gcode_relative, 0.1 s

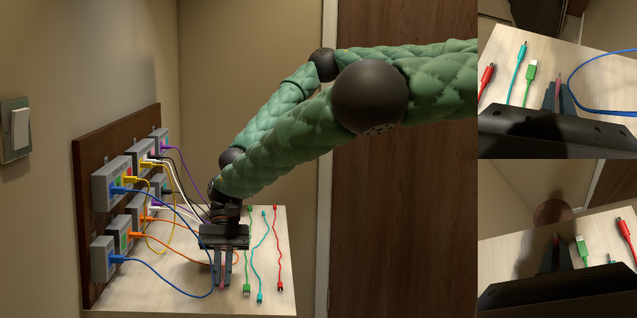R 830 -362 816, -1 -60 -80, -100 2 0, 9. L 837 204 816, 1 61 -80, 100 -2 0, 9. Base. Camera 759 1258 1300, 4 -98 -20, -100 -4 0

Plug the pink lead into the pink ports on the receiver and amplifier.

T1 G91 G1 X0.1 Y0.0 Z8.9 A0.0 B0.0 C0.0 S0.0
T2 G91 G1 X0.1 Y0.0 Z8.9 A0.0 B0.0 C0.0 S0.0
